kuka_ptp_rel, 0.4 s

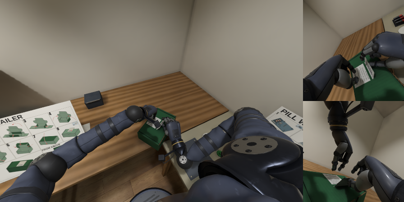R joints 36 60 -108 122 -68 -101 128, 414 -272 122, 86 -9 -50, 47 -22 85, 11, tips 15 27 124, 16 63 126, 7 43 74, -10 40 66, -21 39 60. L joints 58 -1 -81 86 38 -56 28, 459 -225 123, 7 -11 -99, -50 85 -13, 4, tips 15 -33 125, 16 -60 125, 7 -44 74, -10 -40 66, -22 -39 60. Torso joints 730. Base. Head -28 45. Camera 121 -38 664, 62 -33 -71, -47 -88 0

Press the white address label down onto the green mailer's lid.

R: PTP_REL {A1 -0.09, A2 -0.04, A3 -0.03, A4 0.16, A5 -0.14, A6 -0.17, A7 -0.18}
R: GRIP(12.5)
L: PTP_REL {A1 -0.14, A2 -2.35, A3 -4.54, A4 -2.83, A5 -2.05, A6 1.97, A7 4.42}
L: GRIP(4.4)
